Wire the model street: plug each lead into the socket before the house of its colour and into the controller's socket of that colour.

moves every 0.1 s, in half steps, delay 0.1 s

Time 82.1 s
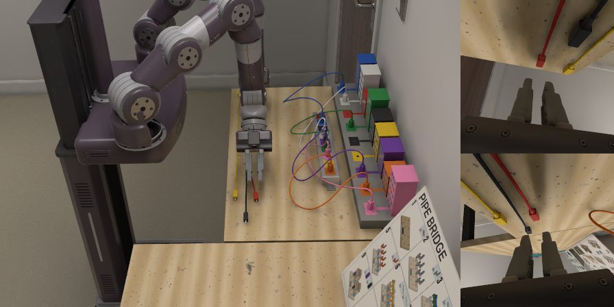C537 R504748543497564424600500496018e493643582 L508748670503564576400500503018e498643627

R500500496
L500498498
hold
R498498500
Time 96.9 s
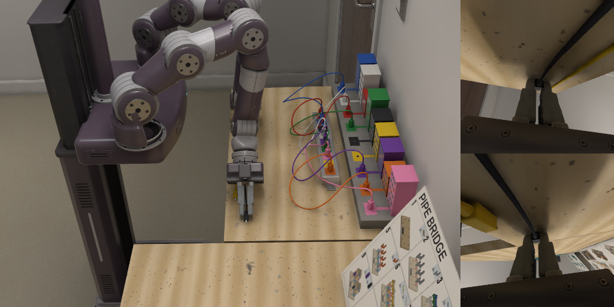C537 R498758522498565424600500497011e502651569 L501758653505565576400503503011e499652608

R507474516511500489500 L507476486484490461500
R513470523517502485500 L511468481480488457500
R523466529521504479500 L517462475476486457500
R532460536525506473500 L524460469474486457500
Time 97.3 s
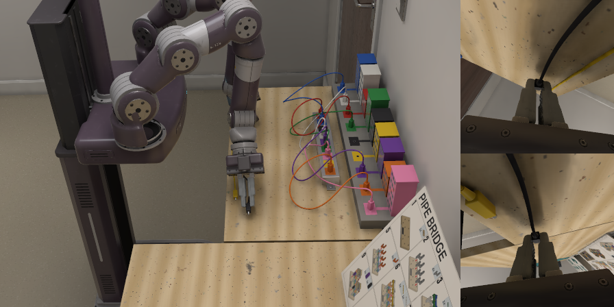C537 R500753526504571430599491496011e497643568 L503753649518571568405530494011e493643609

R542458542529508471500 L530456465472484457500
R552458547533508472500 L534454462470482458500
R561456551536508470500 L540452456468480460500
R571454556538506468500 L548452452466480462500
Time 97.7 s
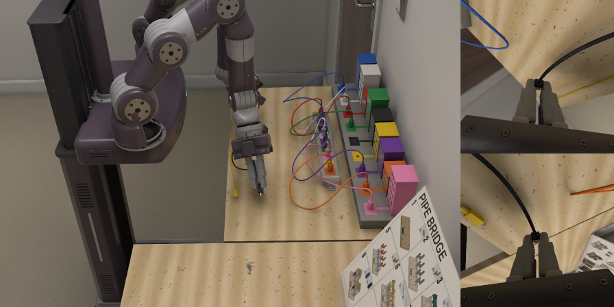C537 R509745535517582446595472487011e488628564 L509744642534576556421555473011e484632613

R579452560540506466500 L553452451466480464500
R587452565544506468500 L557452451464478468500
R595452567546504470500 L563452449463476470500
R600454571545502472500 L567458449463474472500
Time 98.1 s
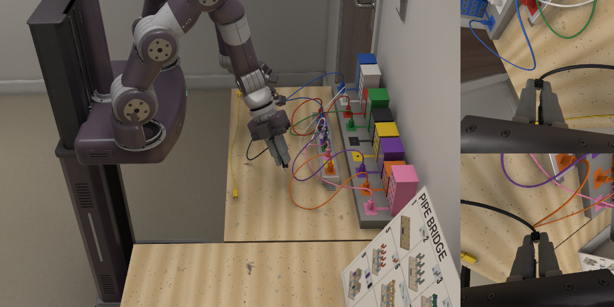C537 R526735547536588470585456471011e479620559 L521734631547578542444563446011e476623617

R602460575547502476500 L567462451461474472500
R604464577549498480500 L568468453459474474500
R602470577549496484500 L568476455459472476500
R598484577548494492500 L564488459459472478500
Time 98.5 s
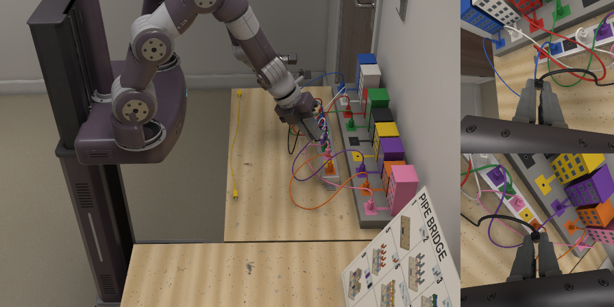C537 R549727563551586500576454454011e479621557 L536726620555578530470552420011e475620620

R594498575546492498500 L560504463459472480500
R586520575546490506500 L554526469459472484500
R575540570545488514500 L541544476459472486500
R553558557541488518500e548556494 L525562483463476486500e532552494
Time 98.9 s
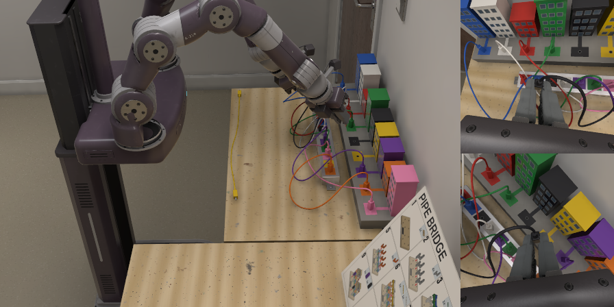C537 R569728579551580531578472445011e489633555 L550727611560577518496526404011e480625619

R532568542533490520500 L511570489468480490500
R517560527523492517500 L498558492476486495500
R505542514513496511500 L494540498486492497500
R500520506 L494518500494496498500
